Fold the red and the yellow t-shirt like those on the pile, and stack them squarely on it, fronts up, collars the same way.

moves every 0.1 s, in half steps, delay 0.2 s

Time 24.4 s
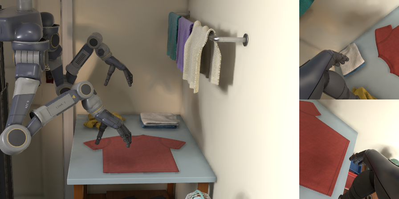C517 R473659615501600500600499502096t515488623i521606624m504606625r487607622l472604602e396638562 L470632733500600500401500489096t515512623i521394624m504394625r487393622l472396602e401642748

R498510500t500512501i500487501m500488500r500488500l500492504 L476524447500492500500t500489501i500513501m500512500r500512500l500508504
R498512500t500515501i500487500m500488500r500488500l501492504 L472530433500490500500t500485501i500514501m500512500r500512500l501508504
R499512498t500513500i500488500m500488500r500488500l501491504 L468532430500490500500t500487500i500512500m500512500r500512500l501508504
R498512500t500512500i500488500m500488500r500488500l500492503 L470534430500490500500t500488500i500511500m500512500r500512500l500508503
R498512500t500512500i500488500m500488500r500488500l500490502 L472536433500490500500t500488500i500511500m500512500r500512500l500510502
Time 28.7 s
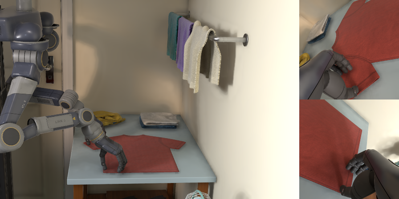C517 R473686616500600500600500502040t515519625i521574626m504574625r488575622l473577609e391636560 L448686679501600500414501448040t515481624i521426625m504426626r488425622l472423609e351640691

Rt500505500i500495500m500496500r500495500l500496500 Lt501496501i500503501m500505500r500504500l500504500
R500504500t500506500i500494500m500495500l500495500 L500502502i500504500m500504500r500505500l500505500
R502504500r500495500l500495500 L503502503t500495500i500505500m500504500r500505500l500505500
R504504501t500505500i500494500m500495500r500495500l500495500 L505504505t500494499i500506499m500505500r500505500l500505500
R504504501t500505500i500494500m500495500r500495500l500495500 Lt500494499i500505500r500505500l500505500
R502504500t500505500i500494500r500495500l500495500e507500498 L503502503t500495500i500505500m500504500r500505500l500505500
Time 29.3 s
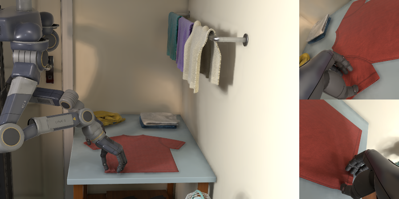C517 R474686616500600500600500502030t515524625i521569626m504569625r488569622l472572609e391637560 L449686679500600500414500448033t515478625i521430625m504430625r488430622l472428609e351640691

R502504500t500506499i500493499m500496500r500495500l500495500e507500498 L505502503t500496500i500504500m500504500r500505500l500505500
R504504501t500505499i500493499m500496500r500495500l500495500e504500501 L503502503t500496500i500505500m500504500r500505500l500505500
R504504501t500505500i500494500m500496501r500495500l500495500e503502503 L503502503t500495500i500504500m500504500r500505500l500506500
R502504500i500496500m500496500r500494500l500495500 L503502503i500505500m500504500r500505500l501506500
R502504500t500504500i500495500m500496500r500494500l500495500 L503502503t500495500i500505500m500504500r500505500l501506500
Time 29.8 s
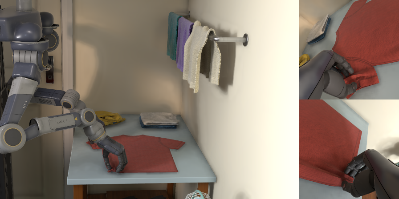C517 R475686616500600500600500502016t515531624i521561625m504563625r488562622l472565609e392637560 L450686680500600500414500448021t515472624i521437625m504436625r488437622l472435609e352640691

R504504501t500505500i500494500m500495500r500494500l500495500 L503502503t500495500i500505500m500504500r500505500l500506500
R504504499t500506500r500494500l500494500 L503502503t500495500i500505500m500504500r500505500l500505500
R504504499t500505500i500494500m500496501r500494500l500494500 L503502503t500494500i500505500m500504500r500506500l500506500
R502504500t500507499i500494499m500495500r500494500l501494500 L503502503t501494500i500506500m500504501r500506500l500506500
Rt500503499i500493498m500495500l501494500 L501504502t501493499i500506499m500505500r500506500l500505500
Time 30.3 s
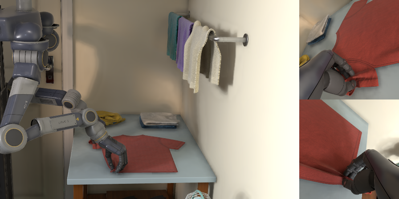C517 R477686616500600500600500502005t515535625i521554626m504556625r488553622l472557609e393637561 L451686680500600500414500448008t515466625i521443626m504442625r488445622l472445609e353641691

Rm500494500 Lt500493500i500507499m500505500
Ri500498500m500494500 Lt500493499m500506499
Rt500511497i499495499m500498499 Lt500497499m500506500
Rt502524492i498489496m500497497 Lt501490497m500502499
Rt503535485i498482492m501494495 Lt502477492i498512496m500505497
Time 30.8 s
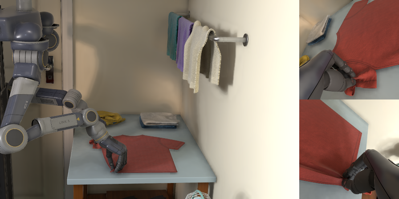C517 R477686616500600500600500502001t515534626i521550626m504549626r488547622l473549609e393638561 L452686681501600500414500448000t515462626i522448626m504448626r488452622l472451610e354641691

Rt504538482i498480490m501492495 Lt504465485i498517493m501507495
R500504498 Lt505462482i498520491m501509495
L500504502
Lm500510495
hold
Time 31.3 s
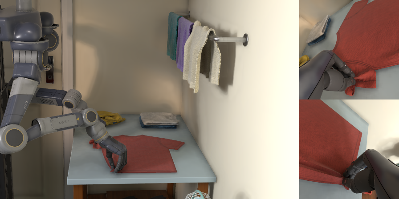C517 R477686616500600500600500502000t515536625i521551626m505551625r488547622l473549609e393638561 L452686681500600500414500448000t514461626i520448626m504449626r488453622l472451610e354641691

hold
Li498521490
R500500500 L501494502500502500500t505462482
R502492500 L508476502500510500500
R504486501 L516462502500514500500
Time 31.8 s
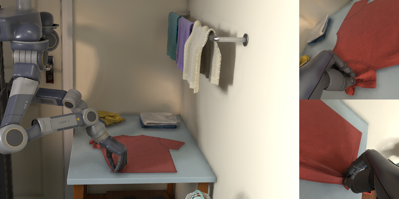C517 R477686616500600500600500502000t515537625i521551626m505551625r488547622l473549609e393638561 L452686681500600500414500449000t515460625i522447626m503451625r488453622l472451610e354641691

R504482501500498500500 L520456503500514500500
R504480501t505535483i497479490 L524456504500516500500
R506480501500498498500 L528458503500516500500
R505482503 L534462505500514500500
R507484504500498500500 L538466506498514500500
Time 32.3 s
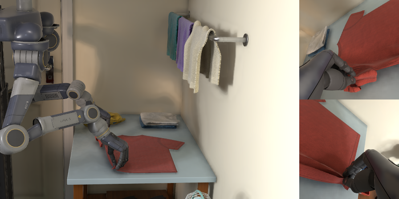C517 R479681616500600500600500504000t515538625i522551626m505551625r488547622l473549609e394638562 L458674681500600500408500462000t516459626i522446627m503451625r488453622l472451610e362646695

R507486504e515502500 L536470505498514500500e565524535
R506490501500498500500e511500499 L530480504500512500500e561518542
R504492501e506500501 L526486503500510500500e571516578
R503492503 L524488502498508500500e597506620
R506492501498498500500 L530490505500510500500e604494617
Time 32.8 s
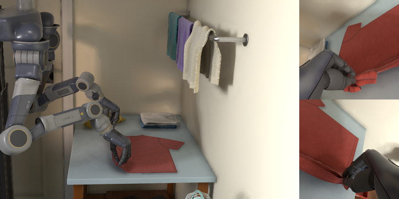C517 R481678616500600501600500505000t515538625i522551626m505551625r488547622l473549609e397639563 L468668682500600500404500473000t516459625i522446627m503451625r488453622l472451610e380652708

R508492502 L540490506500514500500e589484580
R510494502500498500500 L546492506500514500500
R510496502 L548494504500514500500
R508500500 L547500504498516500500
R508502500500498500500 L546508506498516500500
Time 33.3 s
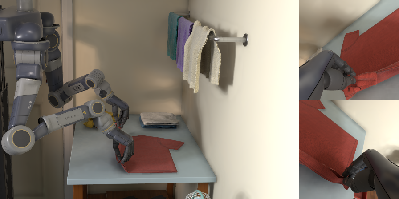C517 R484677617500600500600500507000t515538625i522551626m505551625r488547622l473549609e399640564 L479666683500600501401500485000t516459625i522446627m503451625r488453622l472451610e403649729

R508502502 L544514507500514498500
R508504502500498498500 L540520506500514498500
R508508502500498498500 L534526505498516500500
R506510501500498500500 L532528504498516500500
R504510501500498500500 L528532503500514498500
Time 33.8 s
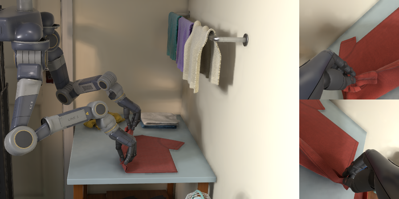C517 R486678617500600500600500508000t515538625i522551626m505551625r488547622l473549609e400640565 L490670684500600500400500498000t516459625i522446627m503451625r488453622l472451610e409646733

R504512501 L524534504500514498500e507492512
R502514500500498500500 L518538503500516500500
R502514500 L514538503500514500500
R500510500 L508526502499510498500
hold
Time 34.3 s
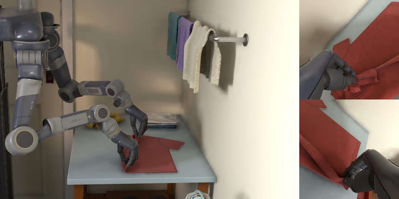C517 R488682617500600500599500510000t515538625i522551626m505551625r488547622l473549609e401641565 L498681685499600500401499514000t516459625i522446627m503451625r488453622l472451610e411644736

L498500500500500500500
hold
hold
hold
hold
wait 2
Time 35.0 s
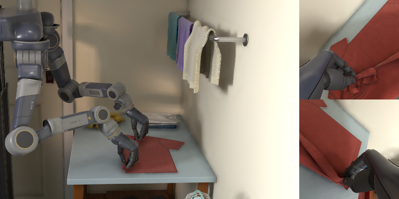C517 R488682618500600500599500510000t515538625i522551626m505551625r488547622l473549609e401641565 L498682685500600500401500515000t516459625i522446627m503451625r488453622l472451610e410645736

L498498500
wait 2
R496500499 L494502500
R494502499 L488504499
R490504499 L482506497
R487506501500498500500 L478508498
R490506499 L480508499
R492504498 L486506498
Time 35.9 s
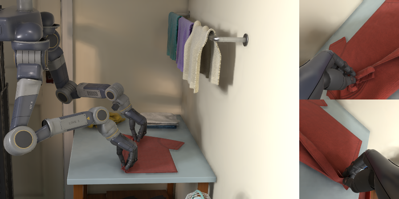C517 R486683618500600500599500511000t515538625i522551626m505551625r488547622l473549609e399640565 L495683685500600500401500515000t516459625i522446627m503451625r488453622l472451610e406646734

hold
L496500501
R498500501
hold
hold
hold
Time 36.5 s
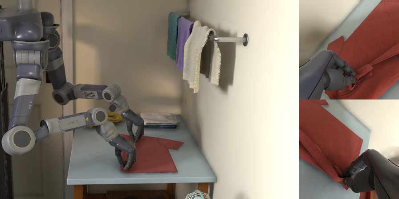C517 R486684617500600500599500511000t515538625i522551626m505551625r488547622l473549609e399640564 L493684684500600500401500515000t516459625i522446627m503451625r488453622l472451610e404647733

hold
L500502502
hold
L498500501
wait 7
Re486514521
Re472526545
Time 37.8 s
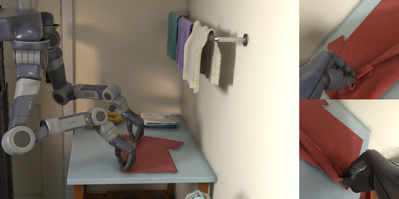C517 R486684617500600500599500511000t515538625i522551626m505551625r488547622l473549609e399640564 L493684684500600500401500515000t516459625i522446627m503451625r488453622l472451610e404647733

Re470528552
Re475524551
R498500500e477520550
Re479518548
R500500500t504530486i497483492m500493496r500502500l499502500e488514538 L500500500t503469485i497520492m502505497r500498500l500498500
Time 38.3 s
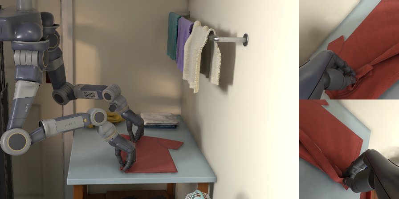C517 R486684617500600500599500511000t515538625i522551626m505551625r488547622l473549609e391646577 L493684684500600500401500515000t516459625i522446627m503451625r488453622l472451610e404647733

R502498500t502514494i498496498m500503499r499511501l498510501e498508524 L502500500t501487493i498505497m501495499r499490501l499491501
R506498501t501493499i499512501m500511500r499519500l498521501 L506500500t499510499i499491499m501488500r500485500l499479501
R508498500t501485500i499517500m500516500r500515500l500522500 L508498500t499517500i500485499m501484501r500484500l500480500
R510498502t501482501i500517499m500515500r501508499l502513499 L511498499t499519500i500483498m501485501l501488499
R512498503t500489501i500510499m500509500r501507499 L515498498t500514500i500489499m500490501r500491500l501495499
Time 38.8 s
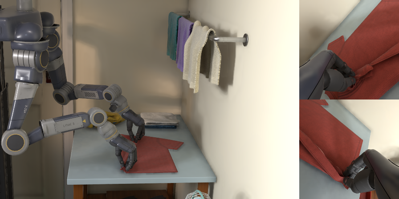C517 R487684617500600500599500511005t515537623i521557626m504558625r487561622l470563611e391649584 L494684684500600500401500515004t515462624i521443627m504443624r487441622l471437611e406647734

R516496502t500497500i500503499m500503500 L519498499t500504500i500497500
R518496501r500504500 L521498497t500499500
R522498503m500499500 L525498498
R524500504 L530498497
R524500504 L532498498
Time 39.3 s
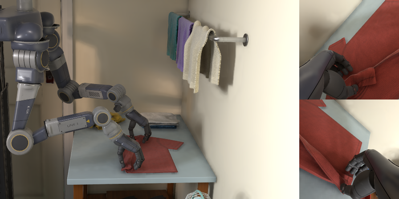C517 R491683618500600500599500511031t515524624i521569625m504570625r488570621l473571609e393652595 L500684684500600500401500515032t515477625i521430626m504430626r487430622l472428610e413644735

R524500502 L532498496
R526500503 L534498496e540480504
R528500503t499501500 L536498497
R528498503 L536498497
R528496503 L538496497
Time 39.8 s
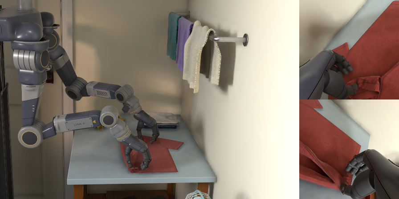C517 R498684619500600501599500511031t515524624i521569625m504569625r488570622l473571609e398652616 L508684683500600500401500515031t515476625i521430626m504430626r487430622l472428610e421640736

R526494503t500501500 L536494497
R528490503 L530490495
R530478504 L523478498
R530464504 L515464500
R530456504 L506456500
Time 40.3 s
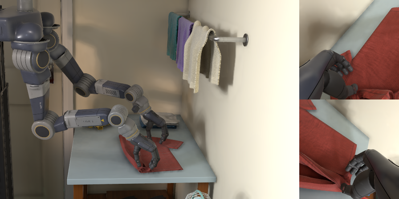C517 R507683620500600500599500511030t515524624i521569625m504569625r488570622l473571609e407649629 L518683682499600500401499515031t515476625i521430626m504430626r487430622l472428610e430635734

R530454504 L502454499
R524464504 L498464500
R510482501 L498482500
hold
hold
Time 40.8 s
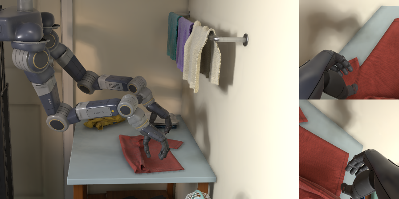C517 R515672621500600500599500511030t515525624i521569625m504569625r488570622l473571609e419643637 L521673682500600500401500515031t515476625i521430626m504430626r487430622l472428610e434632735

hold
hold
hold
R498500500 L499498498
hold
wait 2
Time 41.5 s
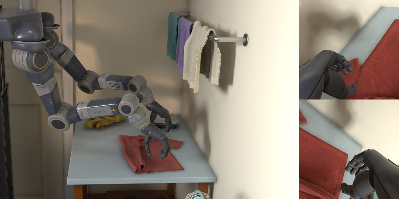C517 R515672621500600500599500511030t515525624i521569625m504569625r488570622l473571609e420643637 L521672682500600500401500515031t515476625i521430626m504430626r487430622l472428610e434632735

R506500501 L505500503500502500500e507490504
R517502504500498500500 L513502505500504500500e511486505
R527504509500496500500 L522504510500504500500
R532506512500494500500 L528506511500506500500
R534506513500494500500 L530506512500506500500
R534506511500494498500e532482510 L528506511500506498500
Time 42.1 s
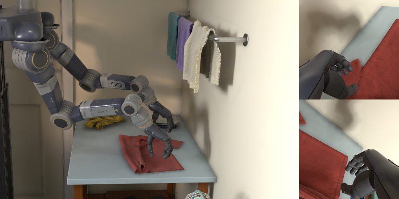C517 R520673622499600500599501513030t515525624i521569625m504569625r488570622l473571609e425641639 L525673683499600500402499518031t515476625i521430626m504430626r487430622l472428610e437629735

R534508511500494498500 L528506511500508498500
R534510511500494500500 L528508511500508500500
R532512510500494500500 L528512511500508500500
R532516510500494498500 L528516511500508498500
R529520509500494498500 L523522508500508498500
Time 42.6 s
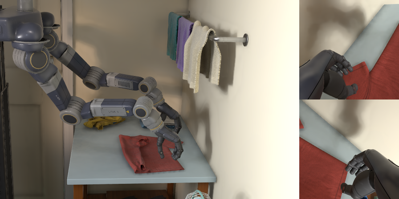C517 R529675625499600500598501518030t515525624i521569625m504569625r488570622l473571609e432637640 L533675686499600500403499524031t515476625i521430626m504430626r487430622l472428610e441626734

R525524508 L519524507500506500500
R519528507500496500500 L515528506500506500500
R511532505500496500500 L509530504
R504528501 L504526501499502498500
R500520500 L498520500
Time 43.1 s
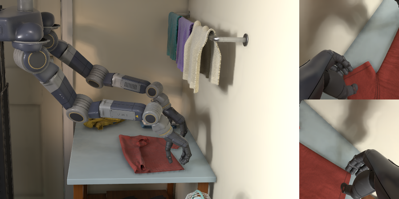C517 R537682628499600500597501523030t515525624i521569625m504569625r488570622l473571609e438634638 L540682689499600500405499531031t515476625i521430626m504430626r487430622l472428610e445623730

R498510500 L496510499500500500500
hold
Rt501500500
hold
R496504499t501504500i500497500m500496500r500496500l500496500 L496502501t500495500i500505500m500505500r500505500l500504500
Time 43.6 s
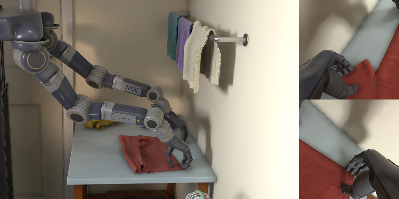C517 R538686628500600500597500524030t514525624i521569625m504569625r488570622l473571609e439634637 L541686689500600500405500532031t515476624i521430626m504430626r487430622l472428610e445624728

R490504498t500505500r500495500l500495500 L491502502t500494500m500506500r500506500l500505500
R486504497i500497500m500496500r500495500l500495500 L487502503i500506500m500506500r500506500l500506500
R486504497t500505500i500496500m500496500r500495500l500495500 L487502503t500495500i500506500m500506500r500506499l501506500
R488504497t500504500m500496500r500495500l500494500 L489502503t500496500i500506500m500506500r500506500l501506500
R490504498i500496500m500496500r500495500l500494500 L491502504t500495500i500506500m500506500r500506500l500506500
R490504498t500503500i500496500m500496500r500495500l500494500 L491502504t500495500i500506500m500506500r500505500l500506500
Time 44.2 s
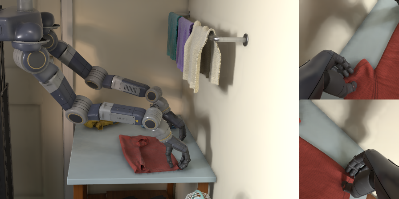C517 R537686627500600500597500524019t515531624i521566625m504564625r488564622l472566610e437635637 L539686689500600500405501532018t515470624i521437626m504437626r487437622l472435610e443625730

Ri500496500m500496500r500495500l500494500 L491504502t500495500i500506500m500506500r500506500l500506500
R492504498t500502500i500496500m500496500r500495500l500494500 L491504502t500495500i500507500m500506500r500506500l500506500
Rt500502500i500496500m500496500r500495500l500494500 Lt500494499i500507499m500506499r500506500l500506500
Rt500502500i500496500m500496500r500495500l500494500 L496504501t500494499i500508498m500506499r500506500l500506499
Rt500502501i500496500m500496500r500495500l500495500 Lt500493499m500506499r500505500
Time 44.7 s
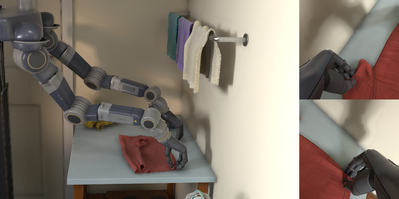C517 R535686627500600500597500524007t515537624i521559625m504557625r488555622l472555610e436636637 L538686690501600500405501532002t515463625i521446627m504447626r487447622l472445610e442626731

Rt500503501i500496500m500495500r500495500 Lt501491498i500506498m500503499
Rt500504500i500495500m500495500r500495500 Lt502478492i499513495m501506497
Rt500506500i500495500m500495500 Lt504467484i498519491m501509494
Rt500507499i500494499m500494499 Lt504464482i497521490m501510494
Rt500502499i500493498
